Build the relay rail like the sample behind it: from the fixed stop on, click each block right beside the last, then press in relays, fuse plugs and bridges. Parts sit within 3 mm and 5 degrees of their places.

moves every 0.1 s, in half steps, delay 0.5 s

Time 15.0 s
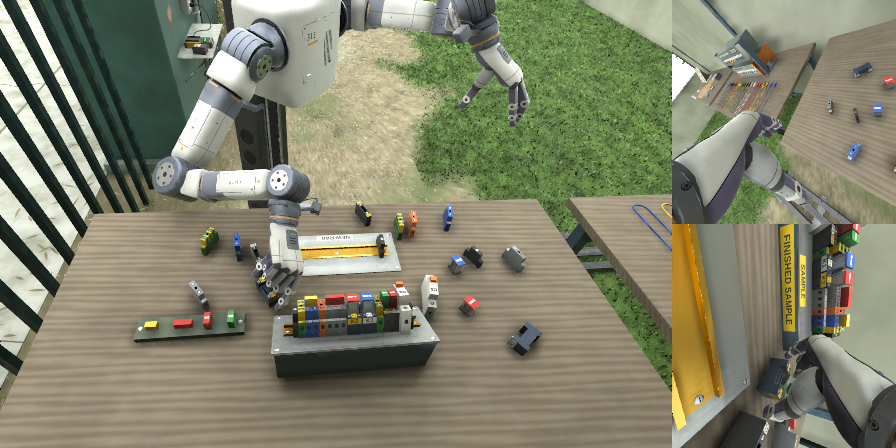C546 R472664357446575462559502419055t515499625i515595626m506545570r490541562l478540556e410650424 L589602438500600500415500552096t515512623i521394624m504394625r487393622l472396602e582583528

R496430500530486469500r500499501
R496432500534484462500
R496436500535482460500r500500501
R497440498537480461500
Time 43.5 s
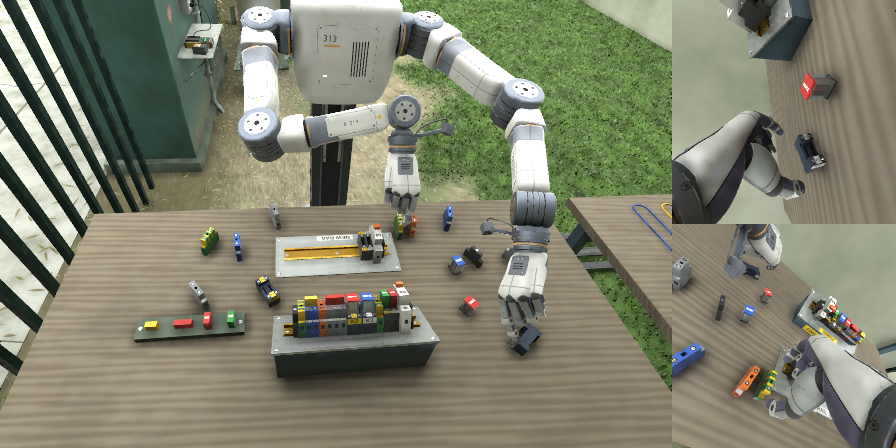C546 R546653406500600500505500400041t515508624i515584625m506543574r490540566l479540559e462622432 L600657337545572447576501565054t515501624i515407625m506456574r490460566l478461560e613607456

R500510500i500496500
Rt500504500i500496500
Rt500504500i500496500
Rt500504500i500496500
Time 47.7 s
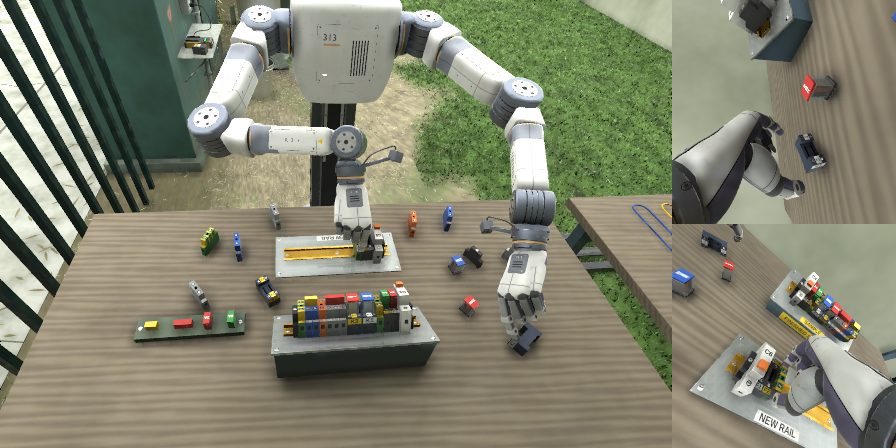C546 R519659388502600499512499401022t514520624i516570625m506545563r490542556l478542551e434621434 L600658338545572447576501565053t515500624i515408625m506456574r490460566l478461560e613607456

Rt501496500i500509500m500498507r500499504l501498505 L500510500t500495500i500505500
Ri500506500m500498507r500498507l500499504 Lt500499500i499501500m500500499r500500499
Ri500501500m500500506l500499503 Li500501500l501500499
Rm500500505r500500503l500500502 Lr500500498
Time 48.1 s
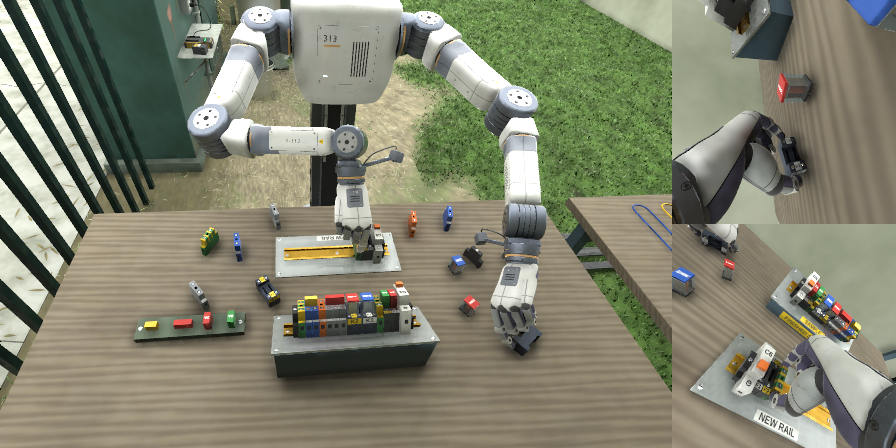C546 R519659388501600500512500401029t514515624i515574625m506545563r490542556l478542551e434621433 L600667337545572447576501565038t515490624i515419625m506456574r490460566l478461560e611612455

Rr500500502 Lm500500499
Rr500500502l500500502 Ll500500499
Rr500500502
Rl500500502
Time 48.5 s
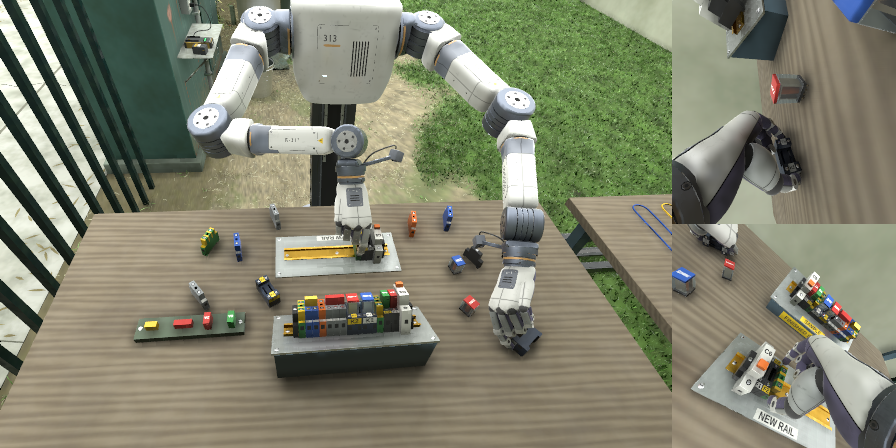C546 R519659388501600500512500401035t515512624i515581625m506543571r490540563l478540556e434621433 L600668337545572447576501565038t514490624i515419625m506456574r490460566l479461560e610612455

Rr500500501l501500501 Lt501499500
Rl501500501 L500494500
L500484500
Rl500499501 L500478500
L500478500
L500480500
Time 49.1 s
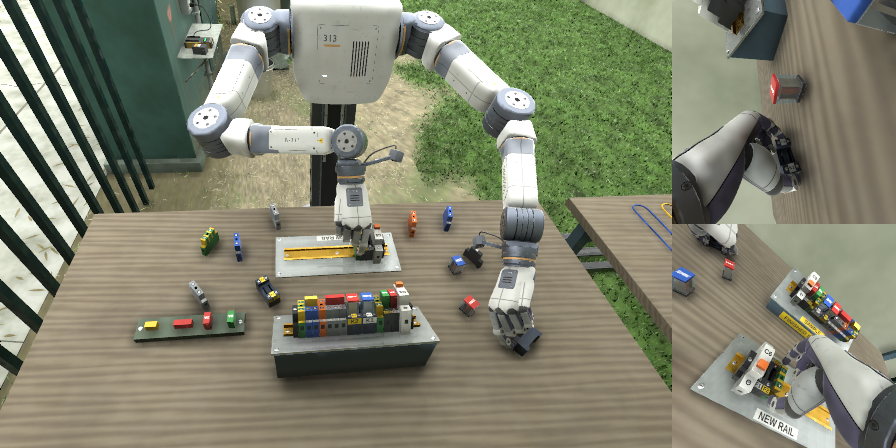C546 R519659388501600500512500401035t515512624i515581625m506543574r490540566l478540559e434621433 L600668337545572447576501565038t514490624i515419625m506456573r490460564l479461558e610612455

L500482500
L500488500
hold
hold
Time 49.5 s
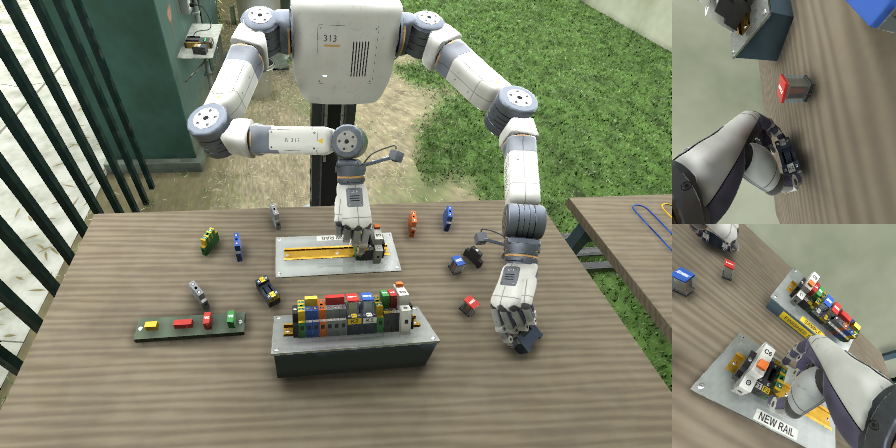C546 R519659388501600500512500401035t515512624i515581625m506543574r490540566l478539560e434621433 L600664337545572447576501565038t515491624i515419625m506456573r490460564l479461558e611611456

hold
hold
R495474497500498500500t500488500i500512500 Lt500494500i500506500m500500499
R484452488500494500500i500513500 Lt500487499i501513499m500500497r499500498l500499498
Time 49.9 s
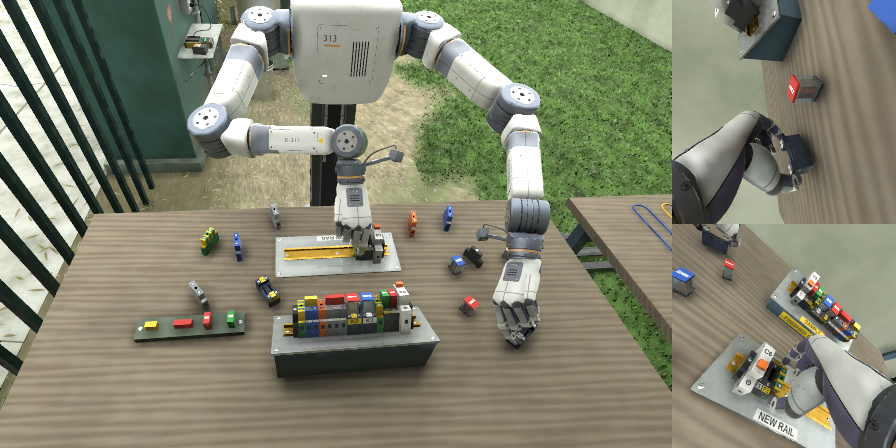C546 R519659388501600500512500401035t515512624i515581625m506543574r490540566l478539560e434621433 L600662337545572447576501565038t515491624i515419625m506456573r490460564l479461558e612609456

R450456466500486500500t500489500 L499498502497500494500t501479498i502519497r500500497
R417484444500476500500e423478517 L496496502493500491500t501479498i502519497m500500497l501499497e509488505
R398498433500470500500e413480526 L495496501494500494500t501478497i502521496m500500497r500500497
R393502430500468500500 Lm500500497r500500497l501499498
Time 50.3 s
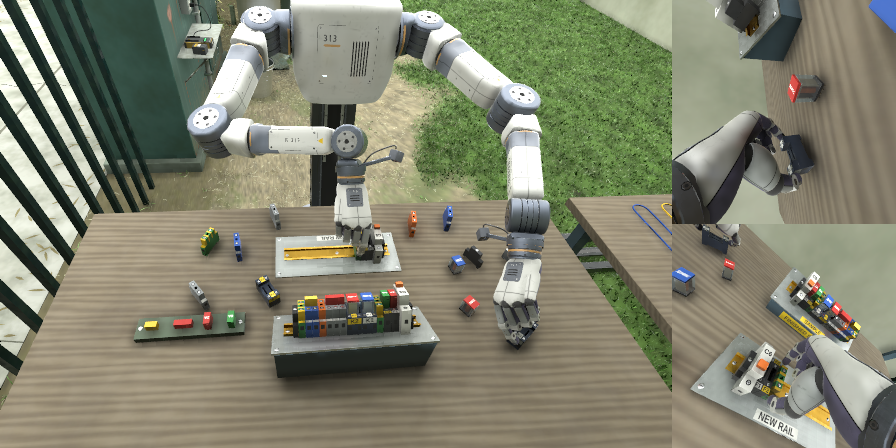C546 R518655387501600500513500401043t515507624i515587626m506543574r490540566l478539560e434620433 L600662337545572447576501565037t515490624i515420625m506456572r490460564l479461558e612609456

R395504429500468500500 L499500502m500500497l500500498
R399504431499468502500 Lm500500497r500499497l500500498
R402504433497468501500
R409502437497472501500 Lm500500497l500499498
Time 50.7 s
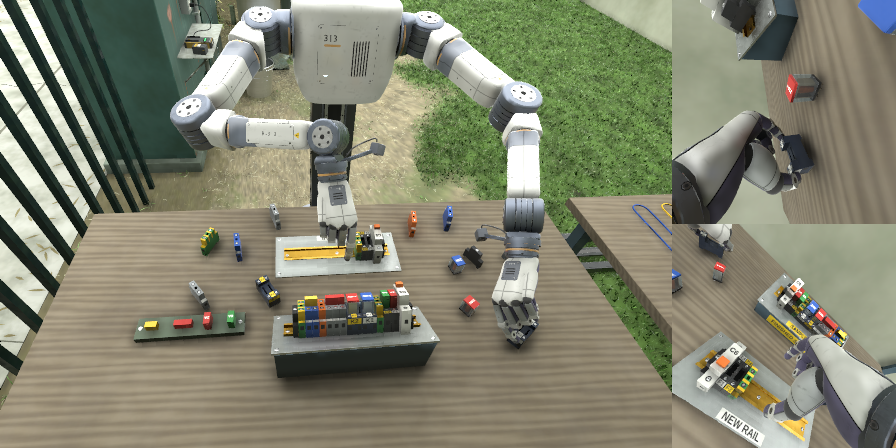C546 R504652378501600500528500404054t515499624i515594625m506543574r490540566l478539560e421615436 L600661337548568445576500565035t515488624i516421625m506456569r490460561l479460555e613608456

R431502455500478500500 Lm500499498r499499498
R455500469500486500500
R480502486499492502500
R495500497 Lr500498499l500499499
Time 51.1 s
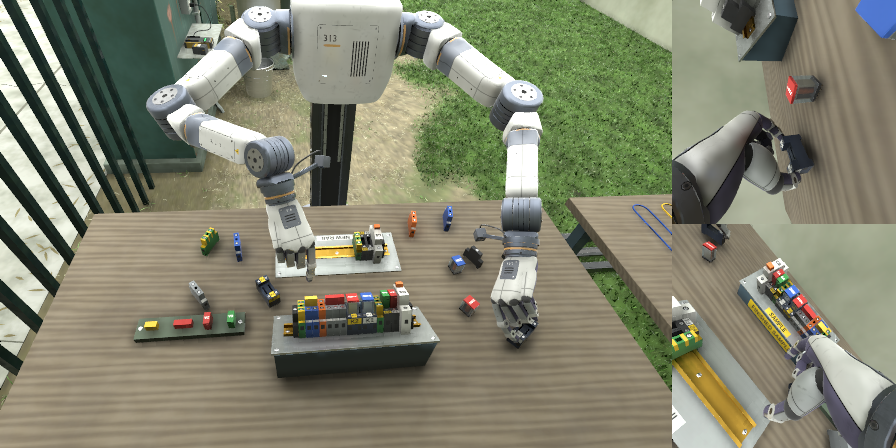C546 R482652363500600500549500413054t515499624i515594625m506543574r490540566l478539560e410613441 L600661338548568444576500565035t515488624i516421625m506456565r490459558l479460553e613608456

hold
hold
hold
L500504500502500501500
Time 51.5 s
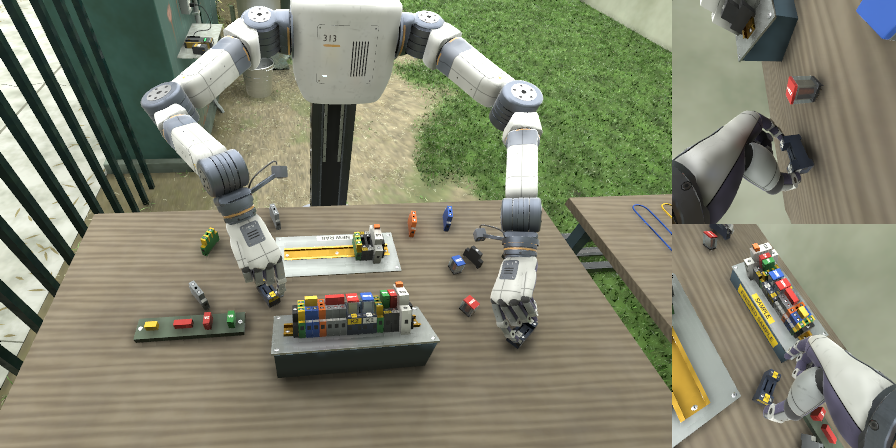C546 R472653356500600500559500419054t515499624i515594625m506543574r490540566l478539560e409613441 L599661338548568445576500565035t515488624i516421625m506455563r490458556l478459551e613608456

L500508500503498502500
L500510500
L498510499502500501500
hold
hold
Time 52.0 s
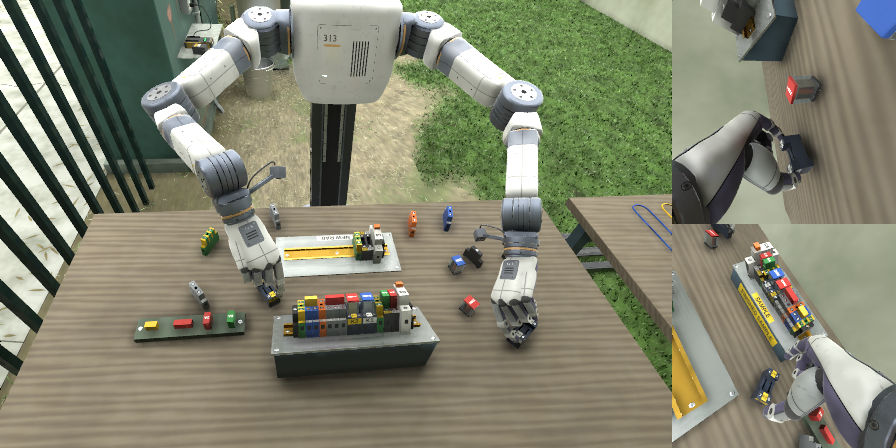C546 R472653356500600500559500419054t515499624i515594625m506543574r490540566l478539560e409613441 L599661338548568445576500565035t515488624i516421625m506455563r490457556l478458551e613608456

hold
hold
Lt501484498i502516498
Lt500495500i500505500
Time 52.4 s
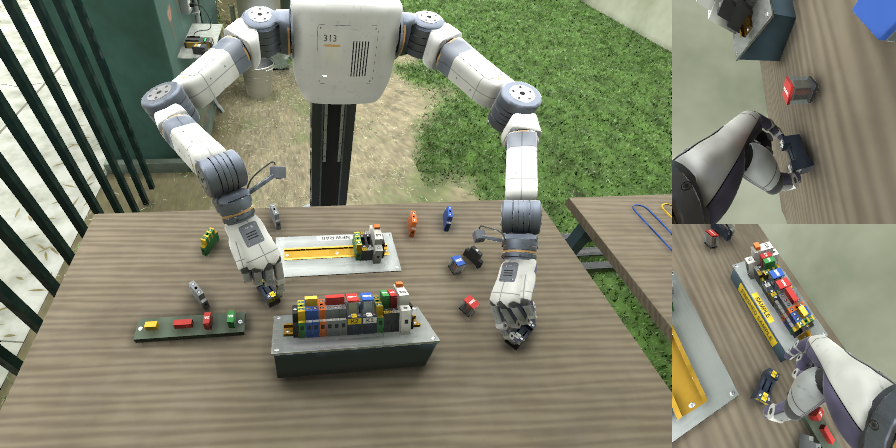C546 R472652356500600500559500419054t515499624i515594625m506543574r490540566l478539560e409613441 L599663337547570446576499565035t515488624i515421625m506455563r490457556l478458551e612609456

Lt500501500i500499500
Lt500503500i500497500
Lt500505500i500495500
Lt500513500i500485500m500501505r500502504l500502503
Lt500510500i500488500m500502507r500501503l500501503
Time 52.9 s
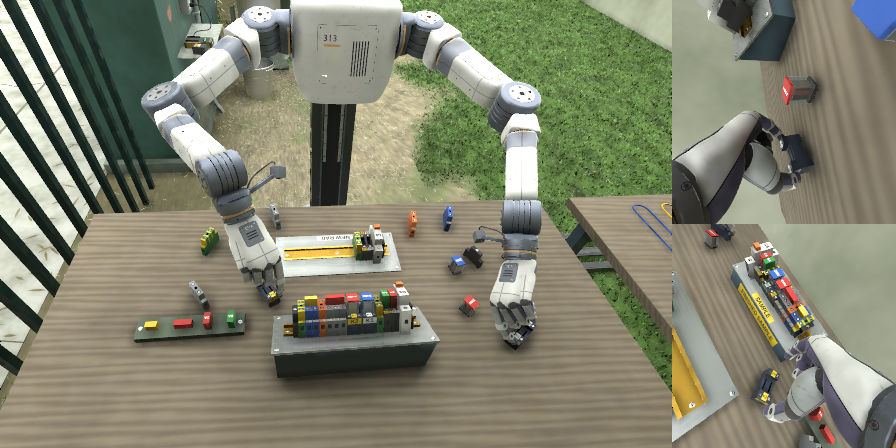C546 R472652356500600500559500419054t515499624i515594625m506543574r490540566l478539560e409613441 L599663337547570446576499565036t515488624i515421625m506455563r490457556l478458551e612609456

Lt500506500m500502508r500502507l501502506
Lm500500506r500501504l500501503
Lm500499504l501502504
L500494500t500499500r500500502l501501503
